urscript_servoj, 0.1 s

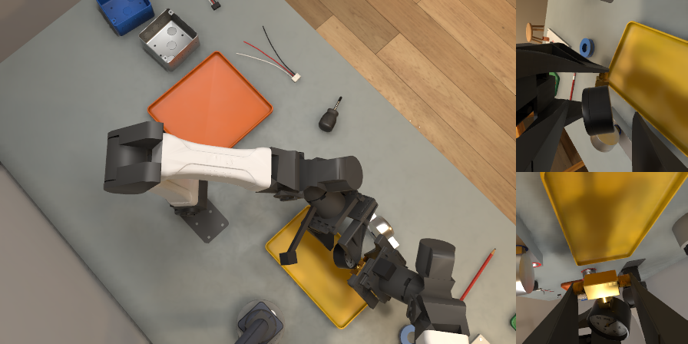R joints 40 -13 127 42 49 -51, 218 -55 902, -19 71 -68, -98 -20 6, 59. L joints 43 -16 132 22 61 65, 210 -2 940, 9 -75 -65, -15 64 -75, 73. Camera 40 53 1970, 15 16 -98, 74 -68 0
servoj([0.6953, -0.2199, 2.2109, 0.7264, 0.8488, -0.8918]) # right
rq_move(53) # right
servoj([0.7557, -0.2787, 2.3073, 0.3851, 1.0691, 1.1421]) # left
rq_move(7) # left

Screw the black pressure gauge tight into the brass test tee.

rq_move(87) # right
servoj([0.7420, -0.3067, 2.3666, 0.3597, 1.0601, 1.4494]) # left
